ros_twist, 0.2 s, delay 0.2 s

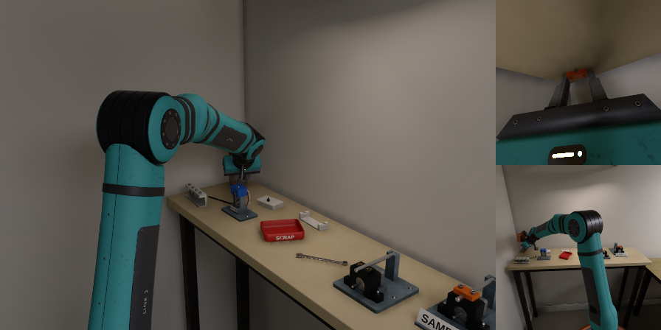R 896 -101 17, 63 21 -74, -32 95 0, 35. Camera -504 -324 526, 94 13 -31, 13 -99 -1

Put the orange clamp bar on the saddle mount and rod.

twist: {linear: {x: -0.026, y: -0.019, z: 0.089}, angular: {x: 0.00, y: 0.01, z: -0.09}}
gripper: {position: 0.025}
